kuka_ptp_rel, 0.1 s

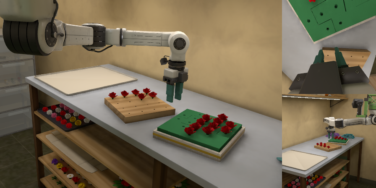R joints -36 82 88 80 -81 -90 47, 866 -68 91, 0 0 -100, -100 3 0, 38. Torso joints 332. Base. Camera 9 -755 484, 66 68 -33, 73 -69 4

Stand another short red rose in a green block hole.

PTP_REL {A1 -2.76, A2 0.14, A3 0.16, A4 0.63, A5 -0.17, A6 0.09, A7 4.15}
SET_torso({t1 -0.9})
